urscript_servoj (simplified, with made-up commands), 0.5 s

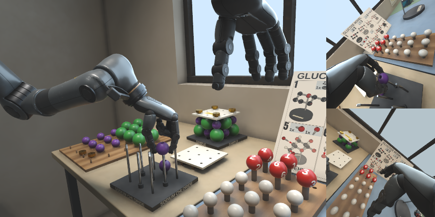R joints -5 135 -15 134 65 -21 72, 502 -341 293, 0 0 -100, 100 0 0, 96, tips 17 -13 122, 29 106 123, 6 107 125, -18 107 121. L joints 31 13 -59 101 10 -74 42, 491 -119 116, -1 0 -100, -85 52 0, 14, tips 17 -23 123, 25 -62 125, 6 -45 64, -14 -42 57. Torso joints 735. Base. Camera 174 -570 329, 57 80 -20, 80 -59 -8
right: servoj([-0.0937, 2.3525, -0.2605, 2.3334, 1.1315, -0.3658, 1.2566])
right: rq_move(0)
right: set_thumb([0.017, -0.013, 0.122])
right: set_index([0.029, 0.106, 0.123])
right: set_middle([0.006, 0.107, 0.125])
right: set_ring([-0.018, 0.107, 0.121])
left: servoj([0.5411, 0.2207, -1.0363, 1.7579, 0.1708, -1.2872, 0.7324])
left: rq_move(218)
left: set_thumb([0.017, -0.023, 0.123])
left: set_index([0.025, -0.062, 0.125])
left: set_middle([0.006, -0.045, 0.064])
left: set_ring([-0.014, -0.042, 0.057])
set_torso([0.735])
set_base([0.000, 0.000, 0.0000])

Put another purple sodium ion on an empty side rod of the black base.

right: servoj([-0.0947, 2.3523, -0.2594, 2.3331, 1.1316, -0.3661, 1.2566])
left: servoj([0.4951, 0.2113, -1.0805, 1.6386, 0.1163, -1.1501, 0.7484])
left: rq_move(255)
left: set_thumb([0.017, -0.022, 0.123])
left: set_index([0.025, -0.061, 0.125])
left: set_ring([-0.013, -0.042, 0.058])
set_base([0.000, 0.000, 0.0004])
